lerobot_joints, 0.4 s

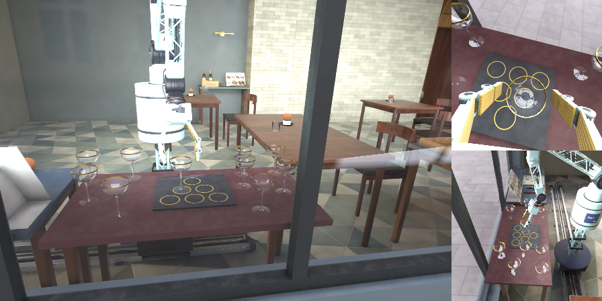R joints 83 55 138 0 -39 0, 107 -633 917, 5 -42 -91, -99 -12 0, 130. Torso joints 332. Base. Camera 90 -1791 1340, 17 93 -31, 98 -17 3
{"j1.pos": 83.0, "j2.pos": 55.5, "j3.pos": 138.1, "j4.pos": 0.2, "j5.pos": -38.7, "j6.pos": -0.2, "grip.pos": 74, "t1.pos": 332.4, "forward.pos": 0.0, "left.pos": 0.0, "turn_left.pos": 0.0}

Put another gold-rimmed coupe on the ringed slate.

{"j1.pos": 78.4, "j2.pos": 49.1, "j3.pos": 138.6, "j4.pos": 1.4, "j5.pos": -31.8, "j6.pos": 0.6, "grip.pos": 74, "t1.pos": 332.6, "forward.pos": -0.1, "left.pos": 0.0, "turn_left.pos": 0.0}
